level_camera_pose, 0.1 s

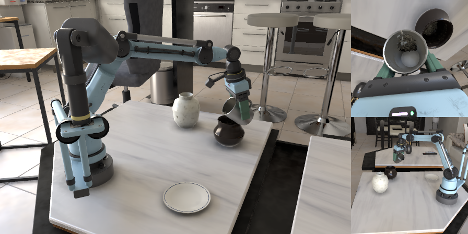R 223 407 954, 22 97 5, -19 0 98, 70. Camera 578, -1 41 91, 100 2 0
R556602489522597505481500598070

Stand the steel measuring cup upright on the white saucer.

R549602480514599505466500594061
